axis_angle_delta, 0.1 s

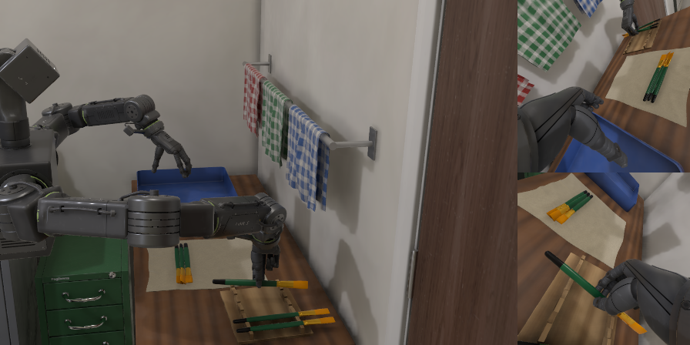R 565 -210 68, -6 -22 -97, 28 93 -23, 5, tips 13 29 105, 20 47 105, 6 47 105, -9 35 49, -18 35 45. L 430 270 182, 0 0 -100, -82 57 0, 81, tips 13 10 103, 18 -89 104, 3 -90 105, -11 -90 102, -24 -88 86. Base. Camera 205 -1436 781, 26 91 -33, 96 -27 2

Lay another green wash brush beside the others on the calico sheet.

right position: -1.3 2.9 0.5; rotation: 0.20 -0.09 -0.98 8.0; gripper: 0.0; thumb: 0.1 0.8 -0.2; index: -0.1 -0.3 -0.1; middle: 0.0 -0.4 -0.2; ring: 0.0 0.0 0.0; little: 0.0 0.0 0.0
left position: 0.0 0.0 0.0
base: 0.0 0.0 0.0
